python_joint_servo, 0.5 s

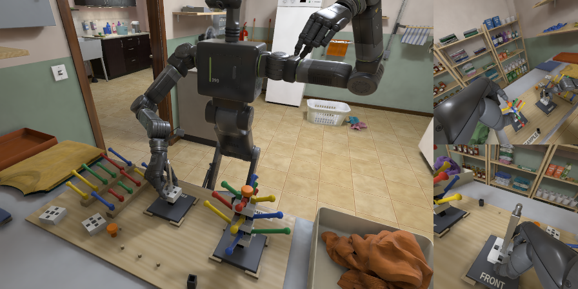R joints 47 22 -59 87 32 -56 63, 547 2 88, 0 43 -90, 100 3 1, 36, tips 16 11 124, 14 80 125, 6 44 65, -10 40 58, -21 38 54. L joints 84 78 -27 106 108 -88 25, 362 336 547, 15 -39 -91, -93 25 -26, 18, tips 15 -24 124, 15 -69 125, 7 -43 74, -10 -40 66, -21 -39 59. Torso joints 375. Base. Camera 1061 395 644, -80 -34 -50, -40 92 2
right.servo_j([0.820, 0.379, -1.036, 1.526, 0.561, -0.973, 1.103])
right.gripper.move(0.036)
right.move_thumb(0.016, 0.011, 0.124)
right.move_index(0.014, 0.080, 0.125)
right.move_middle(0.006, 0.044, 0.065)
right.move_ring(-0.010, 0.040, 0.058)
right.move_little(-0.021, 0.038, 0.054)
left.servo_j([1.458, 1.356, -0.476, 1.848, 1.878, -1.540, 0.441])
left.gripper.move(0.018)
left.move_thumb(0.015, -0.024, 0.124)
left.move_index(0.015, -0.069, 0.125)
left.move_middle(0.007, -0.043, 0.074)
left.move_ring(-0.010, -0.040, 0.066)
left.move_little(-0.021, -0.039, 0.059)
torso.move(0.375)
base.move(0.000, 0.000, 0.000)

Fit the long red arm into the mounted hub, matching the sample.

right.servo_j([0.836, 0.399, -1.022, 1.559, 0.586, -1.005, 1.098])
right.gripper.move(0.046)
right.move_thumb(0.015, 0.005, 0.124)
right.move_index(0.015, 0.087, 0.125)
right.move_middle(0.006, 0.044, 0.073)
right.move_ring(-0.009, 0.040, 0.062)
right.move_little(-0.021, 0.038, 0.057)
left.move_thumb(0.015, -0.023, 0.124)
left.move_index(0.015, -0.070, 0.125)
left.move_little(-0.021, -0.039, 0.060)
